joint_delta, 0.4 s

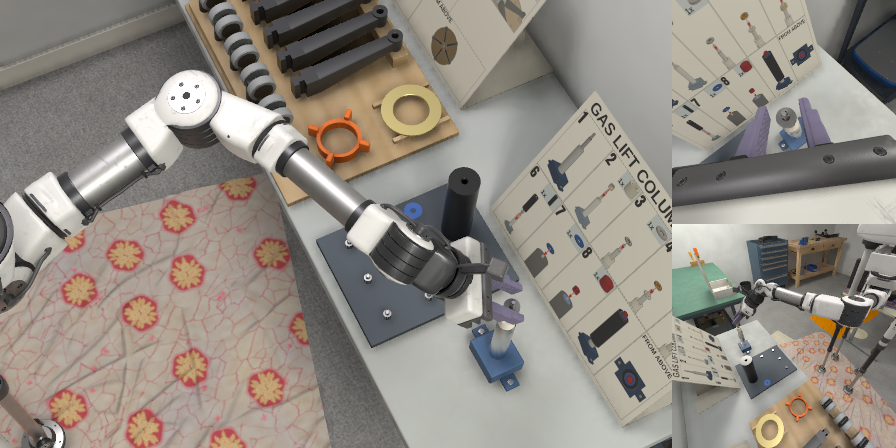R joints -8 102 91 87 114 58 -53, 830 -426 222, 59 -43 -69, -59 -81 0, 36. Torso joints 599. Base. Camera 285 -809 1682, 25 38 -89, 82 -57 -1

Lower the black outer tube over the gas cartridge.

R476512490538497514483500 B500500500
